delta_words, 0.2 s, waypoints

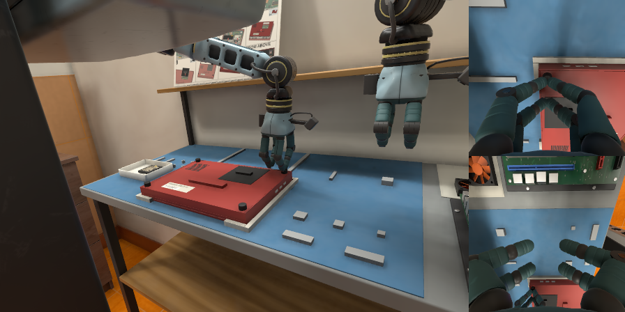R 258 144 409, 0 100 1, -57 0 -82, 30, tips 19 -23 109, 19 23 109, -19 23 109, -19 -23 109. L 84 219 596, -8 100 6, -57 0 -82, 0, tips 18 8 129, 19 -7 129, -19 -6 129, -19 5 129. Base. Camera 1073, -3 30 95, 99 11 0

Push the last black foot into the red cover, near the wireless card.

R right 1 away 1t500501499i500500500m500500500r500500499 L left 1 up 4 tipleft 1 open 35t500524502i500476502m500475502r500525502 B500500500
